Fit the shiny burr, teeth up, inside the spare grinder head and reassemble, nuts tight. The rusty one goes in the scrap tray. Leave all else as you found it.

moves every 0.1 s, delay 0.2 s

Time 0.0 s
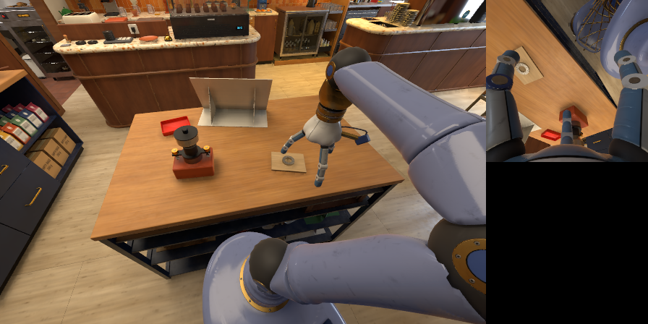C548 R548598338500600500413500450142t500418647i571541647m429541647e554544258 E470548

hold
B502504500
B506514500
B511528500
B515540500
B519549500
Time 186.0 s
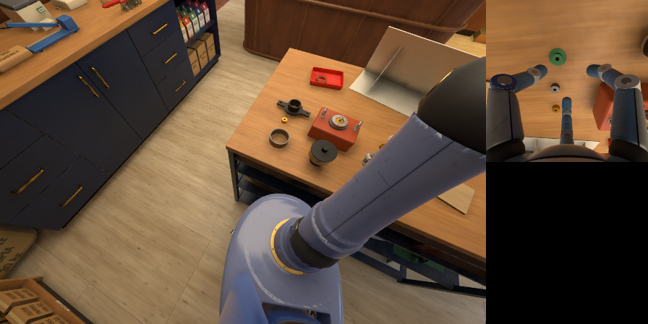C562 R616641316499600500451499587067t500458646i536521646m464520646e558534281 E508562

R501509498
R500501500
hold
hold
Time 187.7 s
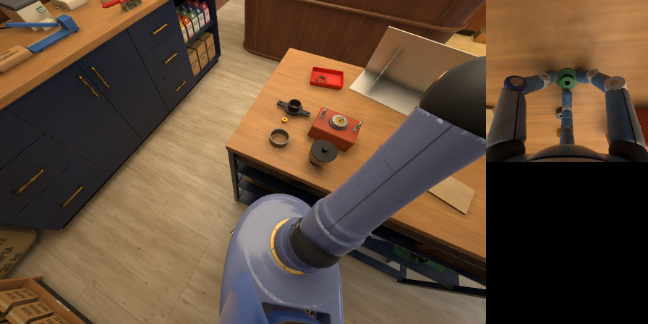C562 R618654313500600500451500587034t500474645i521512645m478513645e563537286 E508562

Rt500500501i500500501m500500501
Rt500507500i494496500m506497500
Rt500512500i490494500m510494500
Rt500504500i498499500m503498500
Rt500506498i492495497m507496497
Rt500506497i490494495m510494495
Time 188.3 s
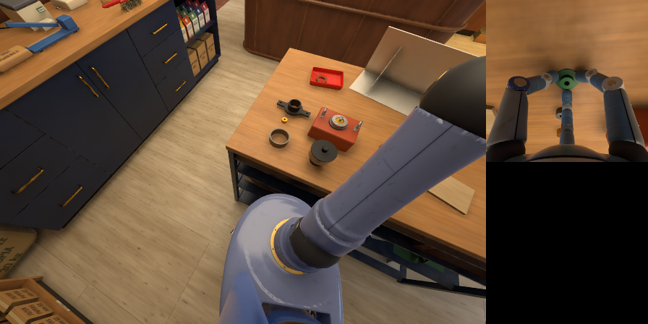C562 R618654313500600500451500587025t500481647i518510647m482511647e563537286 E508562

Rt500507497i489494495m511494495
Rt500508496i488493494
Rt500509496i487493494m513493494
Rt500510496i486492493m514493493
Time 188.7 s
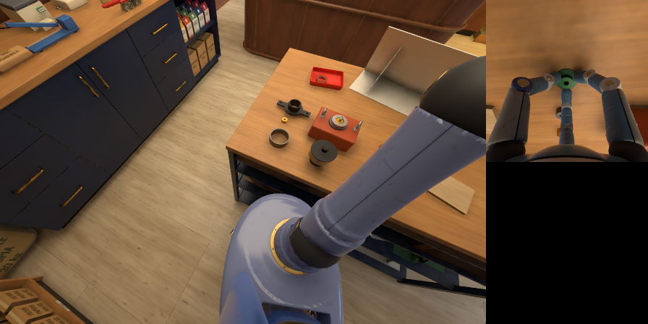C562 R618654313500600500451500587024t500481646i518510647m481510646e563537286 E508562

Rt500511495i485491492m515492492
R500499500t500512495i484491492m517492492
R500491500t500513494i483490491m518491491
R500481501i482489490m519491490
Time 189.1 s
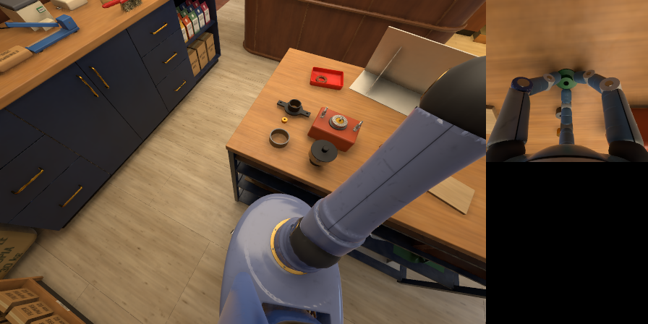C562 R618654313500600500451500587024t500481646i517510646m481509646e563537286 E508562

R497468505t500513494
R494458512t500514493m520490489
R489453523t500516492i480487488m521489488
R484454534
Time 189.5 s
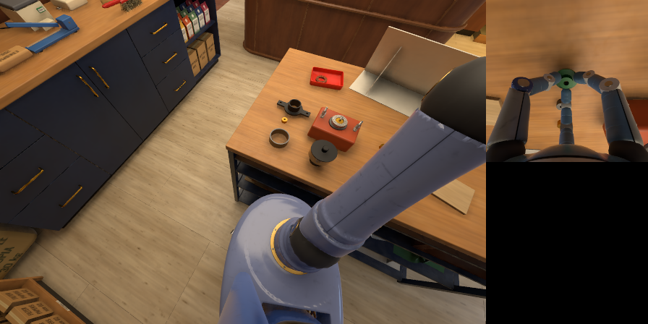C562 R617643315500600500451500587024t500481646i517510647m481509647e558533281 E508562

R480459542
R477465547
R475471551
R474477553
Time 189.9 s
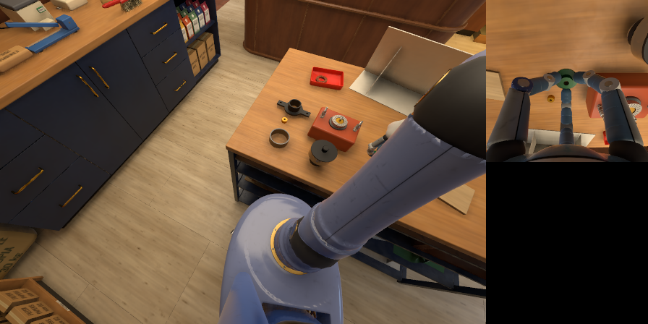C562 R610625329501600500452500588024t500481646i517510647m481509647e553532280 E508562

R474484555
R474491555e496511531
R476502547
R481512537
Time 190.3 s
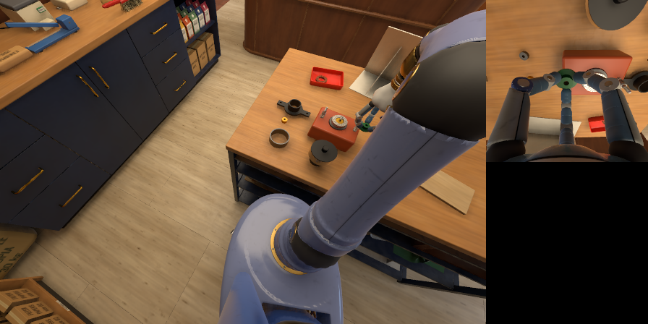C562 R601616349501600499452501588024t500481646i517510647m481509647e552534287 E508562

R489518522
R496518509
R499512502
hold
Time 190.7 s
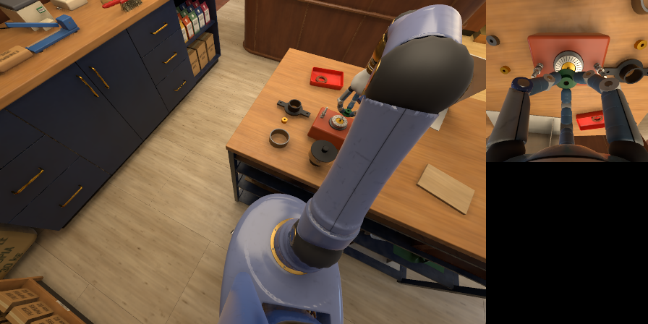C562 R592621365500600499452501588024t500481646i517510647m481509647e551540298 E508562

hold
hold
R500501499
R500503499
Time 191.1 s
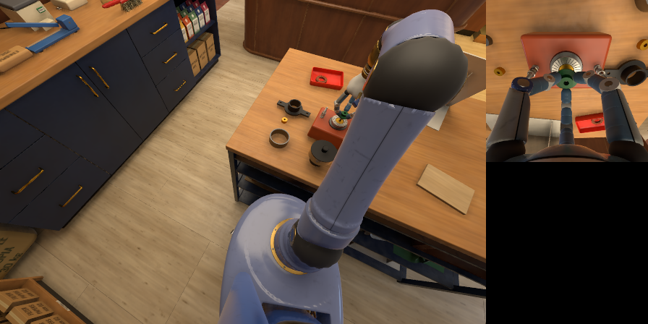C562 R592623365500600500452500587024t500481646i517510647m481509647e551540299 E508562

R500505500
R500506500
R500506500
R500505499
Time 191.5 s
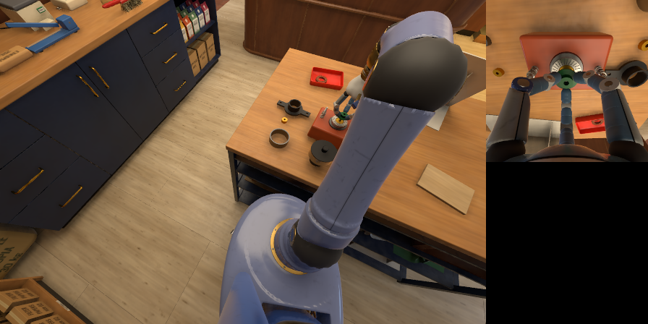C562 R592625365500600500452500587024t500481646i517510647m481509647e551540299 E508562

R500505500
R500505500
R500506500
R500506499
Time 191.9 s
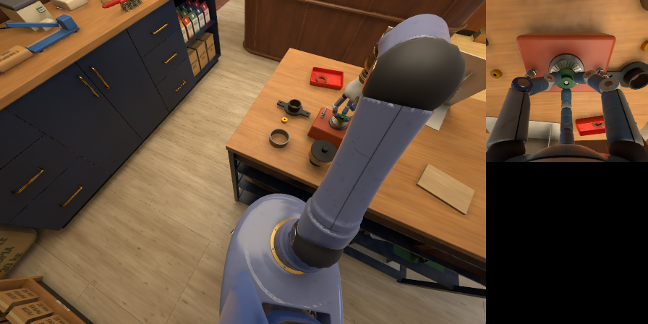C562 R592627365500600500451500587024t500481646i517510647m481509647e551540299 E508562

R500505499
R500504500
R500504500
R500504500
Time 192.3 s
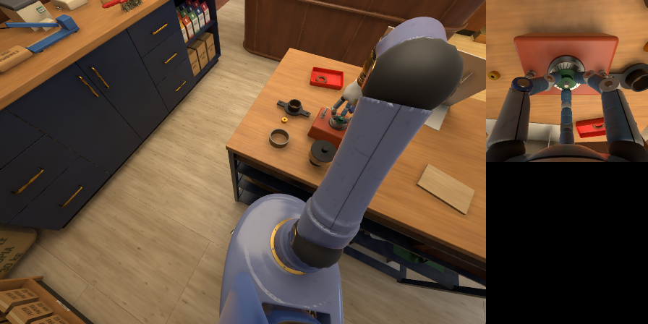C562 R592630365500600500451500587024t500481646i517510647m481509647e552541300 E508562

R500503499
R500500500
hold
hold
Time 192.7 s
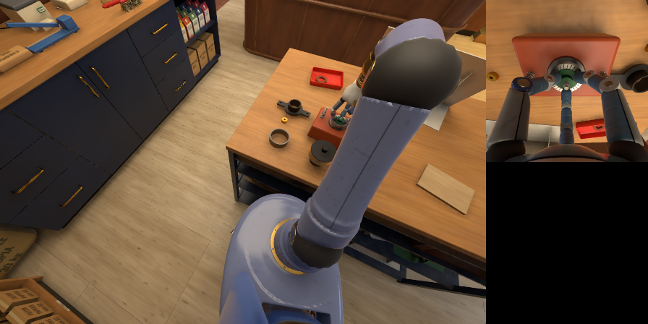C562 R592630365500600500452500587024t500481646i517510647m481509647e552541300 E508562

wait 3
R500499499
Rt500512494i483490490m518491490
R500498500t500502498i494496496m507497496
R500496500t500493500i505502499m497503499
R500489499t500491501i508504500m494505500
R500481499t500490501i509505501m493505501
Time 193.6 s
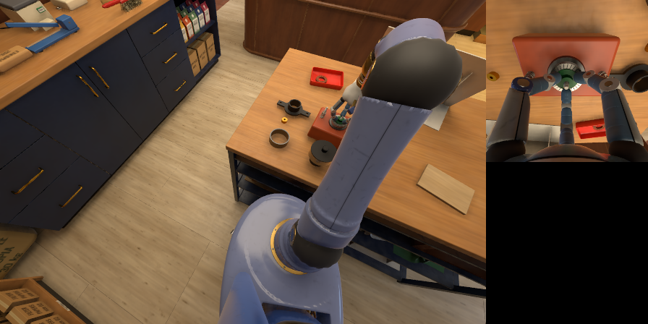C562 R592630365500600500452500587024t500481646i517510646m481509646e552541300 E508562

R502474498500499500500t500495501i505503501m495503501
R506470495500497500500t500499500m498501500
R517476485500493500500
R528485475500488500500
